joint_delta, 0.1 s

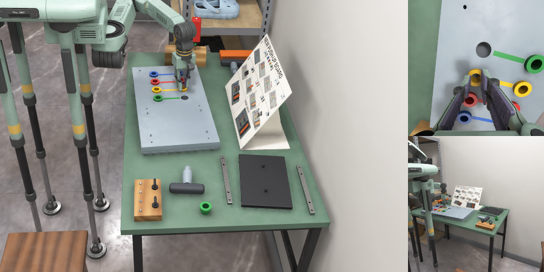R joints -83 100 79 141 76 89 11, 518 54 68, 0 0 -100, -94 -33 0, 20. Torso joints 606. Base. Camera 376 -1622 1197, 11 76 -64, 99 -10 6

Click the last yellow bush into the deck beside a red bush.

R502501498498498500499532 B500500500
